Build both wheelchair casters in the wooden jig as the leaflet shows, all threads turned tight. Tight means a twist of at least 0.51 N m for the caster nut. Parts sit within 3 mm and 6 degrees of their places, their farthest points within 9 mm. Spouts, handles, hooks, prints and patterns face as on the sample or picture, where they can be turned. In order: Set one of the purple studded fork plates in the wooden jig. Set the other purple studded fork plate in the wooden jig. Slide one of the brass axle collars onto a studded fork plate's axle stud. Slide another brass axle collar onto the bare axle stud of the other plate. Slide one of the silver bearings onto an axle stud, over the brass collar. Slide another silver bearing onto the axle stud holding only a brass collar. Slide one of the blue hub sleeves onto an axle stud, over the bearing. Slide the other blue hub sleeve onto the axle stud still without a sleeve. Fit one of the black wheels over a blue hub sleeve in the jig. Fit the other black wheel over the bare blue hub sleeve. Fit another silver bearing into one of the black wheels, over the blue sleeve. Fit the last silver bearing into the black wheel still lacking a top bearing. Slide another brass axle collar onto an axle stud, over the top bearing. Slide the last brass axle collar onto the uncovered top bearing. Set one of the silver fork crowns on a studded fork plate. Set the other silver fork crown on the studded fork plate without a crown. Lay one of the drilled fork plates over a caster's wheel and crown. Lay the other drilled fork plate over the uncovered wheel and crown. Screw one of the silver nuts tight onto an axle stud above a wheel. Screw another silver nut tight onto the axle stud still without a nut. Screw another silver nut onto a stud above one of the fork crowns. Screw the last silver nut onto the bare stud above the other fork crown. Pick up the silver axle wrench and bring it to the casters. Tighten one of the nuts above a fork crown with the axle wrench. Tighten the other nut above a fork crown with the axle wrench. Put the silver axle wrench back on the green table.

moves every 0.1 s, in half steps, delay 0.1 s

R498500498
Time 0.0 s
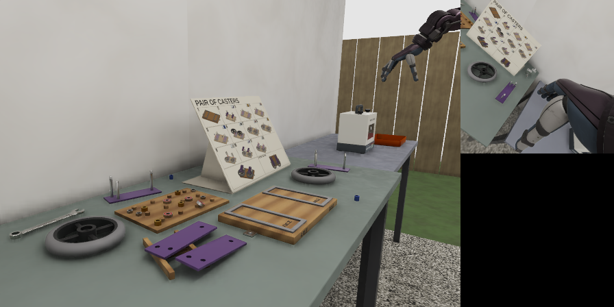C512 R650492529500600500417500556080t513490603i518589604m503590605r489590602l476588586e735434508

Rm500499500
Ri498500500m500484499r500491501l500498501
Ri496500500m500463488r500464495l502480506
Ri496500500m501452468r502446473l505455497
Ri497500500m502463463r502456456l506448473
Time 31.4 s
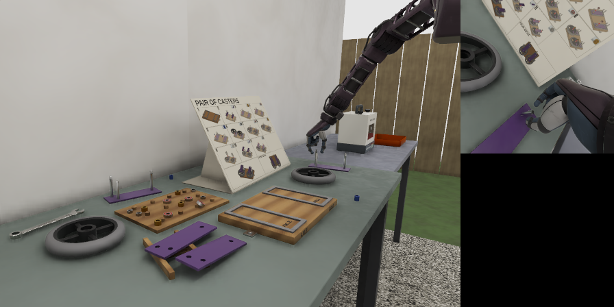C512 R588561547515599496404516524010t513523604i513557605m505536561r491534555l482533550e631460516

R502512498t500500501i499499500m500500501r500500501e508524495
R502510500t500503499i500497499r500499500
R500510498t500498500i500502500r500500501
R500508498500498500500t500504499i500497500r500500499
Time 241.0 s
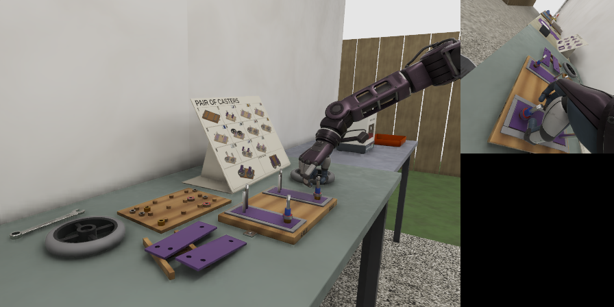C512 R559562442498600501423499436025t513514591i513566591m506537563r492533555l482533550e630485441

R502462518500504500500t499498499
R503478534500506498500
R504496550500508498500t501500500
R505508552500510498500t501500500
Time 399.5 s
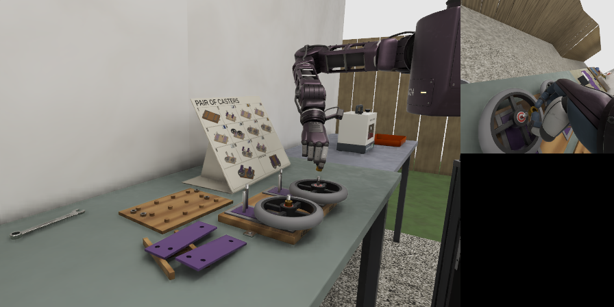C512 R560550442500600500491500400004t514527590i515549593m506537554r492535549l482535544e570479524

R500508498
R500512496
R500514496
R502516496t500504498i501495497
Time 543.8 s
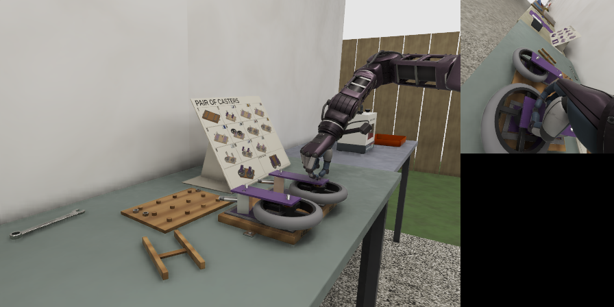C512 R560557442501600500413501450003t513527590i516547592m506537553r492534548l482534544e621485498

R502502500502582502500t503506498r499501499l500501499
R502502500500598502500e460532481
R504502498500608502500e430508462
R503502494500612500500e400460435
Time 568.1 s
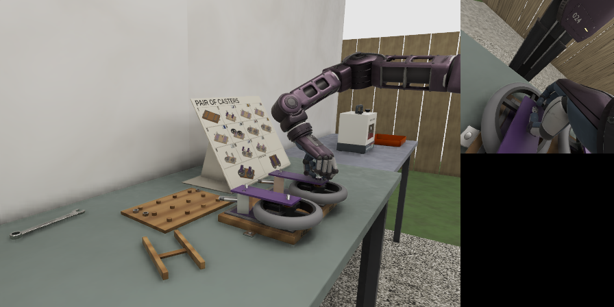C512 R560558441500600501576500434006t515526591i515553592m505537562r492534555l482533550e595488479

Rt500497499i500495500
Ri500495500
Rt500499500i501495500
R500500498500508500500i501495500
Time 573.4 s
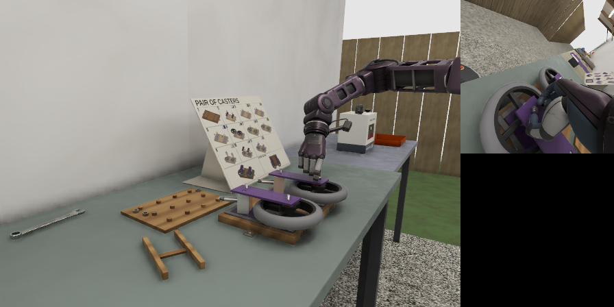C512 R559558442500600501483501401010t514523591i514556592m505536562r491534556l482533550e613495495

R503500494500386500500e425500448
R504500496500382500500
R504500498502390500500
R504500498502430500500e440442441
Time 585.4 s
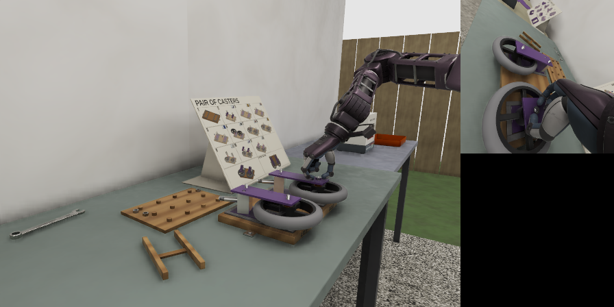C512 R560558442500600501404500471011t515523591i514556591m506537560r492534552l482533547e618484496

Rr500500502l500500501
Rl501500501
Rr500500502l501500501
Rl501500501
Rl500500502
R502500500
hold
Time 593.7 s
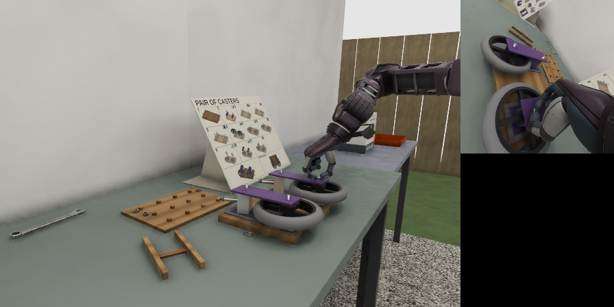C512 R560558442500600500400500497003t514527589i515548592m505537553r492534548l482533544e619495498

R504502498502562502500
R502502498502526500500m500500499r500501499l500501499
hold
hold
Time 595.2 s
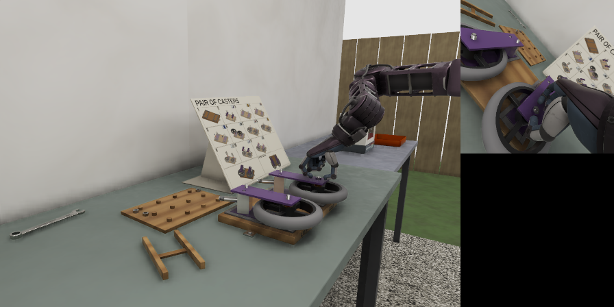C512 R560558443500600500409500541014t514520590i514558591m505536560r492534552l482533547e610496493

Rm500501502l501500501
Rr500500502
Rr500500502l500500501
Rr500500502l500500502
R500496498t500503500i500498500m500500499r500500501
R500490498t500500501i500500501m500500501r500500501
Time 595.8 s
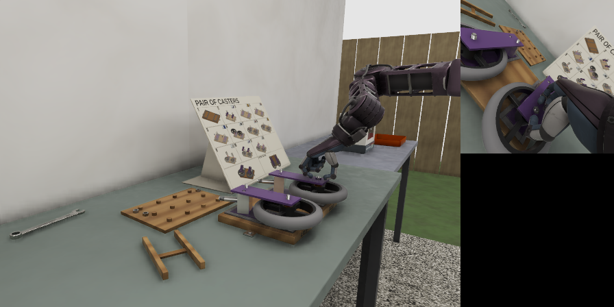C512 R560558443500600500409500541014t514521590i514558591m505537562r492534555l482533549e610496493

R502476498t500502500i500498500m500500499
R500460498t501500500i500500501m500500501e493426493
R496444500500496500500e504418498
R490434505500490500500t500499500e520436504
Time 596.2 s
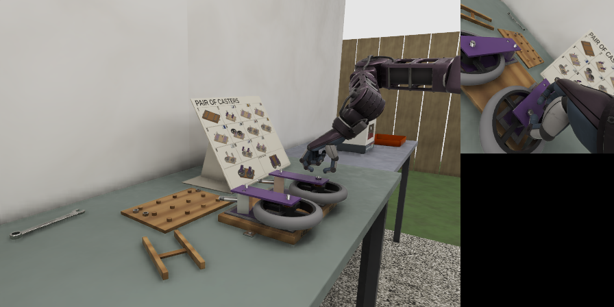C512 R560552443500600500408499540012t514522590i514557592m505537562r492534556l482533550e610490492

R480446518500476500500
R462462529500462500500i500500499
R451482539500450500500
R445496541500444500500
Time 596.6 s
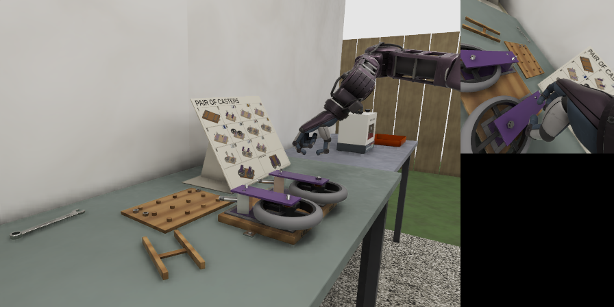C512 R553542448500600500401500516013t514521590i514557591m505537563r492534556l482533550e618480496

R447510539500448500500
R457524532500456502500e504506504
R472538521500470502500
R485544511500484502500
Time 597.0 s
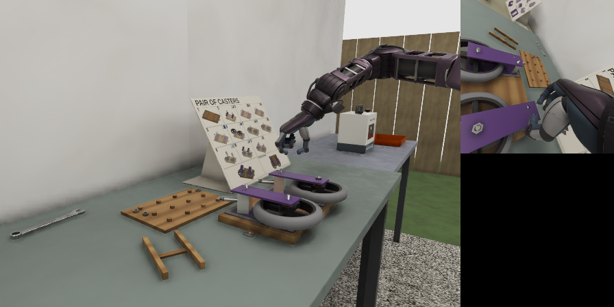C512 R545546455500600500401500487013t514521590i514557591m505537563r492534556l482533550e620481497

R496532504
R500512500502498500500
hold
hold
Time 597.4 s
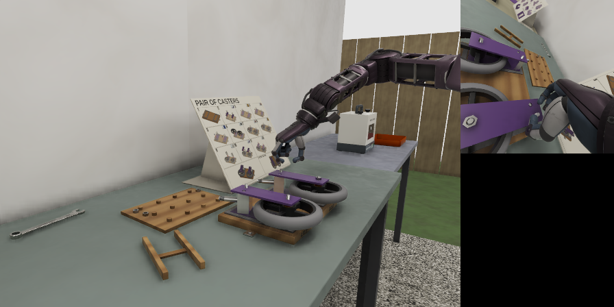C512 R543551456500600500402500482013t514521590i514557591m505537563r492534556l482533550e619484497

hold
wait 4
B503501502
B512505509
B524511519
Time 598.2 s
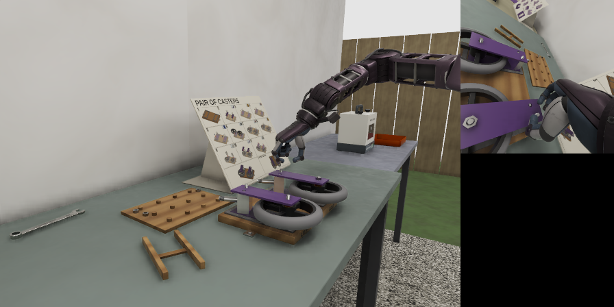C512 R543551456500600500402500482013t514521590i514557591m505537563r492534556l482533550e618484497

R492502497 B536517529
B545522537
B551525541
B553526543
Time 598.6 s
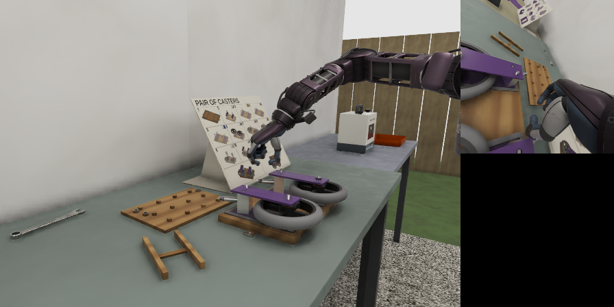C512 R522551445500600500403500474013t514521590i514557591m505537563r492534556l482533550e593484491

B553526543
B550524541
B544521537
B535517530
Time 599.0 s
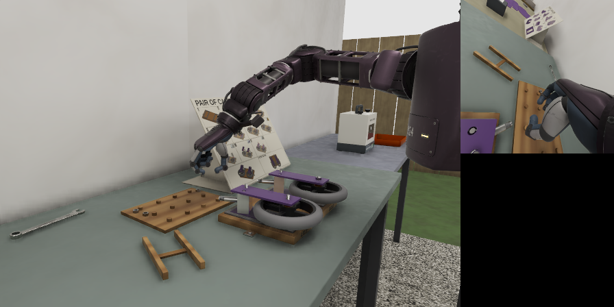C512 R485551421500600500408500460013t514521590i514557591m505537563r492534556l482533550e546484476

B525512521
B513505510
hold
hold
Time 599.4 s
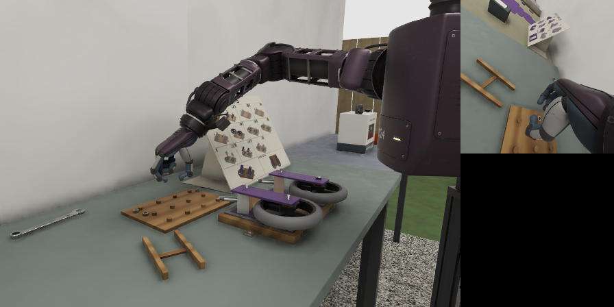C512 R473551411500600500411500455013t514521590i514557591m505537563r492534556l482533550e535484472

hold
hold
hold
hold
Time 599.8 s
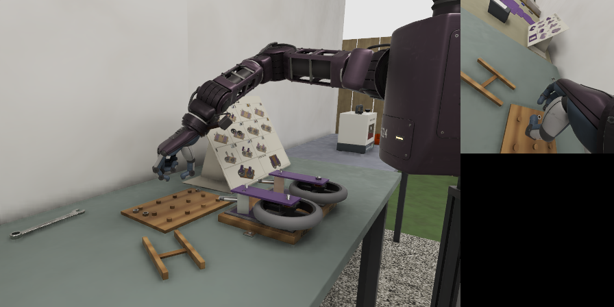C512 R474551412500600500410500455013t514521590i514557591m505537563r492534556l482533550e535484472

hold
R502500500
R492504503500492500500
R482514506500482500500
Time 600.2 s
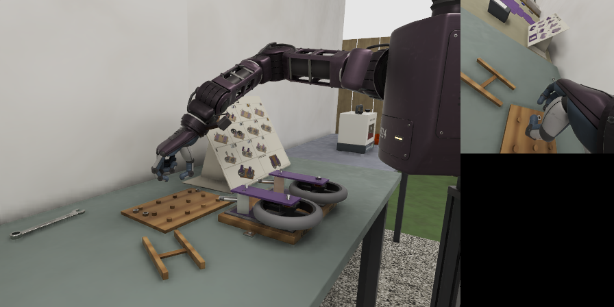C512 R474551412500600500411500455013t514521590i514557591m505537563r492534556l482533550e535484472

R467526513500468500500
R454534520502458500500e483530487
R444538527502452500500e478558484
R442540527500448502500
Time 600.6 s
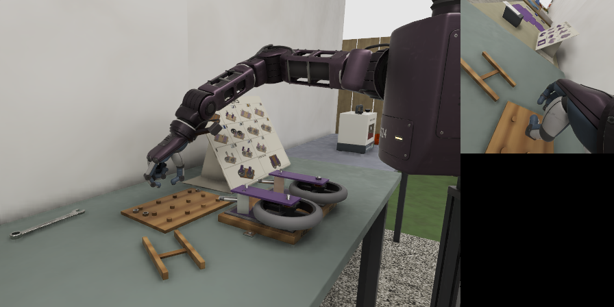C512 R467556415501600501421501438013t514521590i514557591m505537563r492534556l482533550e532487470

R448536523498450502500
R456532520498456502500
R473520512500472502500
R488508505500488502500
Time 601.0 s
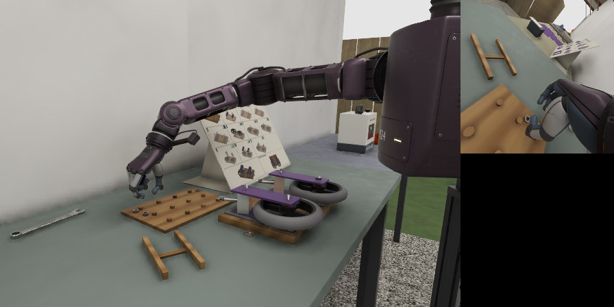C512 R456563420501600500446500416013t514521590i514557591m505537563r492534556l482533550e526502463

hold
hold
R502500498
hold
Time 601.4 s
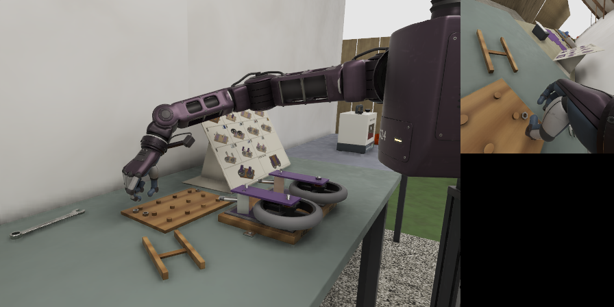C512 R455565421500600499451499413013t514521590i514557591m505537563r492534556l482533550e525504461

hold
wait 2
R502504498502504500500
R502510498502508500500
R502522498500510500500
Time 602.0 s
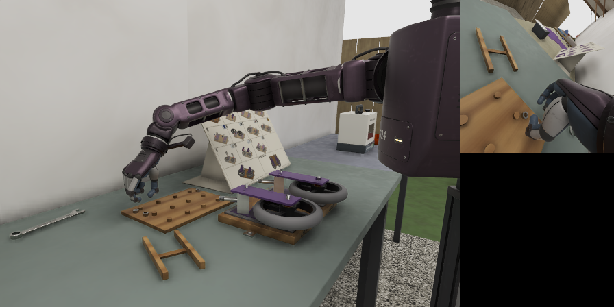C512 R455566421500600500449500414013t514521590i514557591m505537563r492534556l482533550e525504461

R502532500500512500500
R502536500500510500500
R502532498
R502526498
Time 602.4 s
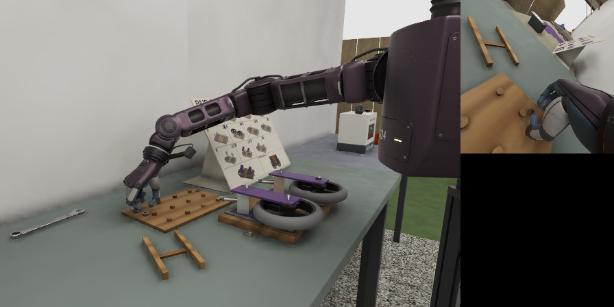C512 R455572421500600500443500418013t514521590i514557591m505537563r492534556l482533550e525506461

R500516498
hold
R502500498
Ri500500501
hold
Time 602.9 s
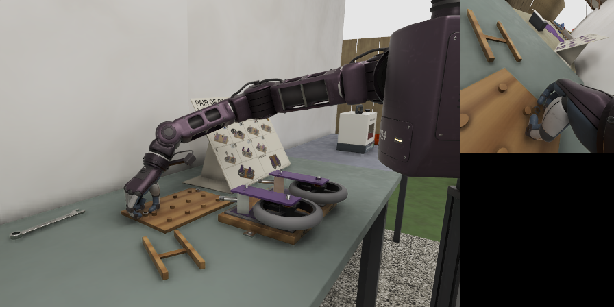C512 R455575421500600500443500418013t514521590i514557591m505537563r492534556l482533550e525509460

hold
R502502498
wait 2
Rt500505500i500496501
hold
Ri500496500
Rt501502500i501496500
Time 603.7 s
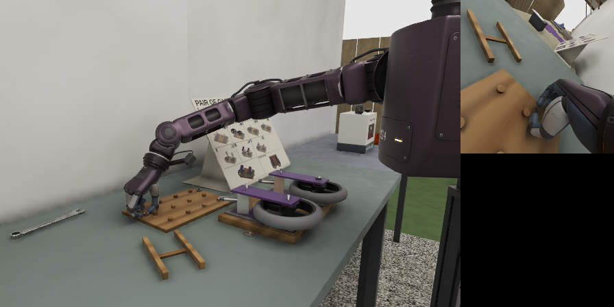C512 R455575421500600500443500418006t514526590i515553591m505537563r492534556l482533550e525509460

Ri501496500
R502502500t500502500i500496501
Rt500497500i500496501
Rt500500499i500499500m500500499
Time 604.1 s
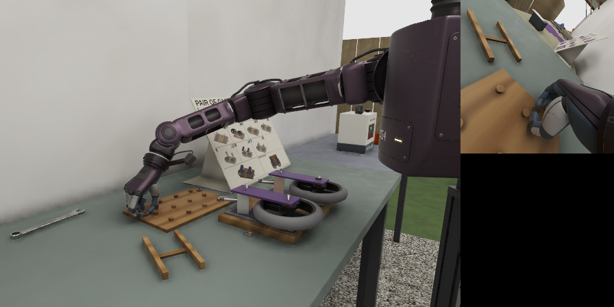C512 R455575421500600500443500418004t514526590i515549591m505537563r492534556l482533550e525509460

Rt501503498i501498498m500500497r500500498l501500499
Rt501505498i500499499l501500498
Rt501505499i500498500m500500497r500500497
Ri500497500m500500497l500500498
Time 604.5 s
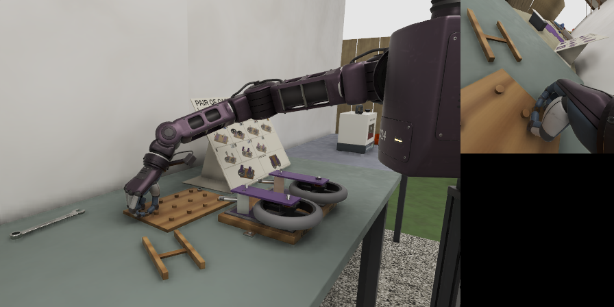C512 R455575421500600500443500418003t515527589i516549590m505537560r492534554l482533548e525509460

Rr500500498l500500498
Rt500504499m500500497r500500498
Rr500500498l500500498
hold
Rm500500498r500500498l500501498
R500498498e500490498
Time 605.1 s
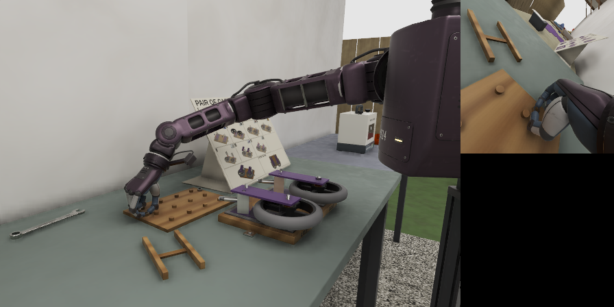C512 R455575421500600500443500418003t515527590i515549591m505537556r492534551l482533545e525509460

R500492498
R502486498
R504474496i501495498r500501499
R506456495502498500500
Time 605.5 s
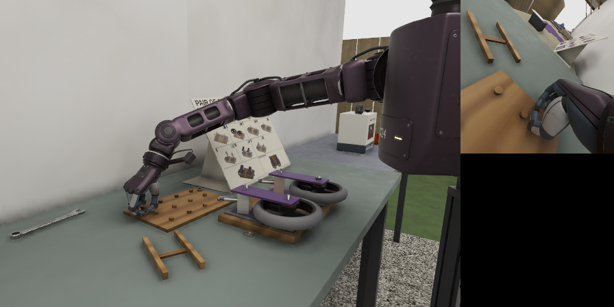C512 R454574421500600500443500418003t515528590i515549592m505537554r492534549l482534544e525507460

R508438495500494502500
R513422491500488500500
R517412488500486500500
R517404486500484500500e505448512
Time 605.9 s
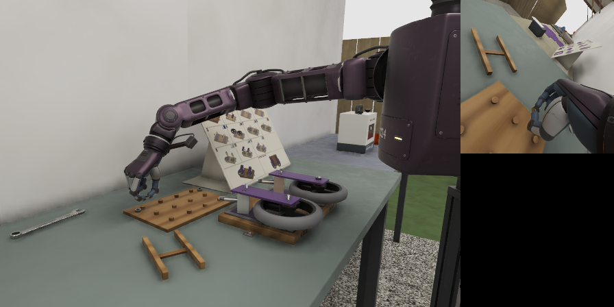C512 R456562421500600500447500415003t515527590i515549592m505537554r492535549l482534544e526501463

R523412486500478500500
R528426481500472498500
R538448475500462498500
R547472468500454500500
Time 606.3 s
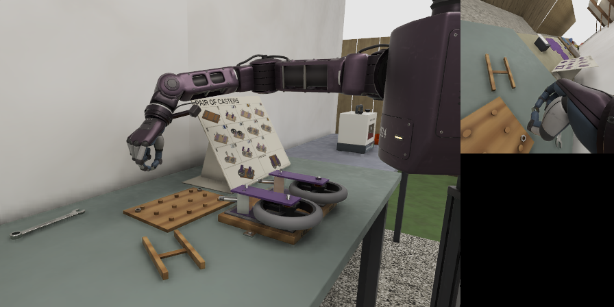C512 R460545418500600500460500408003t515527590i515549592m505537554r492535549l482534544e528492465

R553490465500446500500
R557500463500444500500
R553508465500448498500
R546512472500456498500
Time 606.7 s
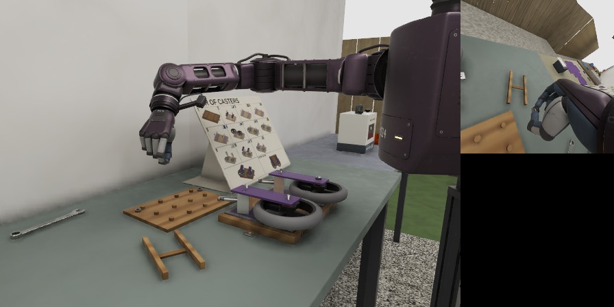C512 R471541411499600500496500400003t515527590i515549592m505537554r492535549l482534544e527493465

R532508479500468500500
R517504488500484500500e496496496
Re500494498
hold
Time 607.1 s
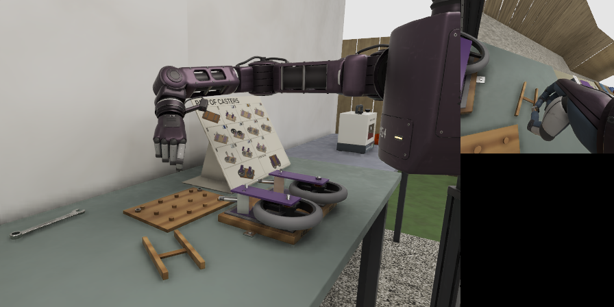C512 R477543407500600500519500402003t515527590i515549592m505537554r492535549l482534544e526494463

hold
hold
B499503494
B497508484
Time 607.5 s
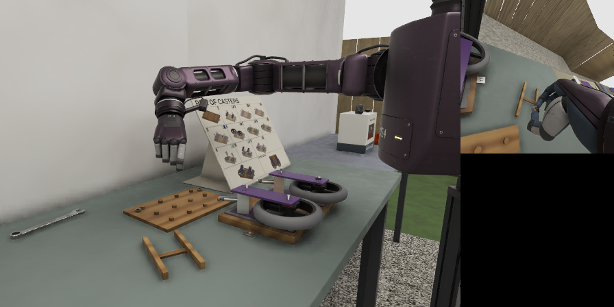C512 R477543407500600500519500402003t515527590i515549592m505537554r492535549l482534544e526494463

B496514472
R504498496 B494519461
B493524451
B492528444
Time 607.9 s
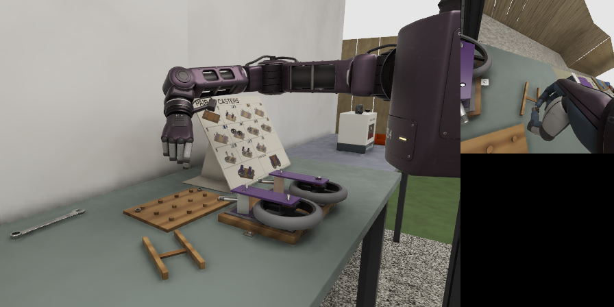C512 R481543411500600500511500401003t515527590i515549592m505537554r492535549l482534544e534494463

B492531437
B491534431
B491537425
B491538423
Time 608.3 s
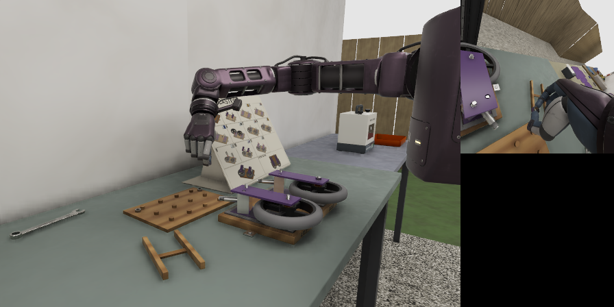C512 R493543419500600500492500400003t515527590i515549592m505537554r492535549l482534544e555494460

B490538424
B490537425
B491536428
Rt500504499i501495497m500501500r500501499 B492533432
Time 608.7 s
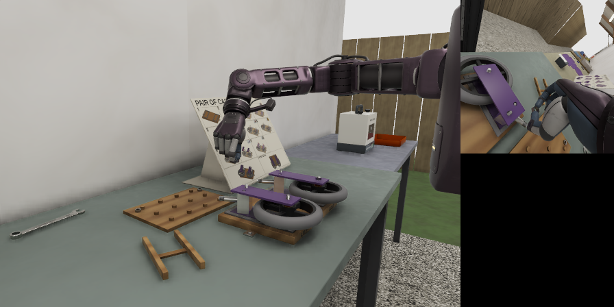C512 R509543426500600500469500405003t515527590i515549592m505537554r492535549l482534544e579494451

B492530439
B493526448
B494522456
B495516465
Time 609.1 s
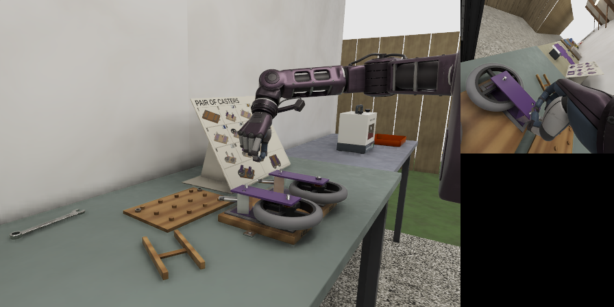C512 R522543429500600500452500412003t514527591i516548591m505538554r492535548l482534544e596494440

B496511476
B498506489
hold
hold
